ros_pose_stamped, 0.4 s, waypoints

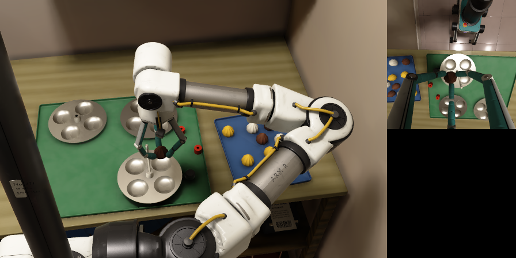R 423 -163 194, 1 0 -100, 42 91 0, 29, tips 0 -22 199, 16 9 199, -18 11 199. Base. Camera -328 -182 1164, 64 -6 -76, -8 -100 1
pose: {position: {x: 0.4227, y: -0.1632, z: 0.1940}, orientation: {x: 0.217, y: 0.976, z: 0.000, w: 0.005}}
gripper: {position: 0.0287}
thumb: {thumb_x: 0.0000, thumb_y: -0.0224, thumb_z: 0.1992}
index: {index_x: 0.0162, index_y: 0.0091, index_z: 0.1988}
middle: {middle_x: -0.0185, middle_y: 0.0107, middle_z: 0.1991}
base: {forward: 0.0000, left: 0.0000, turn_left: 0.000}

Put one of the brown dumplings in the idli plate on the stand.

pose: {position: {x: 0.4177, y: -0.1009, z: 0.1537}, orientation: {x: 0.215, y: 0.977, z: 0.000, w: 0.002}}
gripper: {position: 0.0141}
thumb: {thumb_x: 0.0000, thumb_y: -0.0197, thumb_z: 0.1977}
index: {index_x: 0.0102, index_y: 0.0071, index_z: 0.1977}
middle: {middle_x: -0.0134, middle_y: 0.0079, middle_z: 0.1972}
base: {forward: -0.0002, left: 0.0000, turn_left: 0.000}
